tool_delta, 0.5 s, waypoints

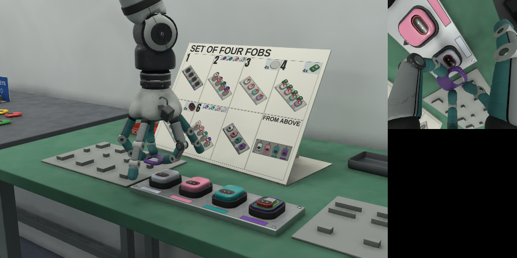R -78 283 873, -2 100 1, -79 -2 61, 40, tips 0 -27 134, 101 -33 138, 17 23 133, -16 23 133, -101 -33 139. Base. Camera 1138, 0 24 97, 100 1 0

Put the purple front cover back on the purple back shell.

R501308496501500500485t500504498i501500500m498497499r502497499l500500500 B500500500
